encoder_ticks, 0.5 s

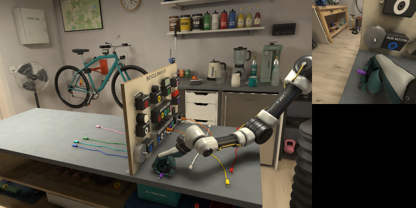R joints 28 19 69 -5 -55 74, 620 -442 -3, 44 20 -87, 42 -91 0, 7, tips 18 31 106, 18 63 108, 6 44 74, -10 40 66, -22 39 59. Torso joints 359. Base. Camera 1071 225 560, -53 -80 -29, -82 56 -5
2371,2263,2828,1989,1417,2889,7,18,31,106,18,63,108,6,44,74,-10,40,66,-22,39,59,359,0,0,2048

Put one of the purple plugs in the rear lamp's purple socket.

2371,2262,2826,1990,1417,2889,0,18,35,106,18,54,108,6,44,74,-10,40,66,-21,39,59,359,0,0,2048
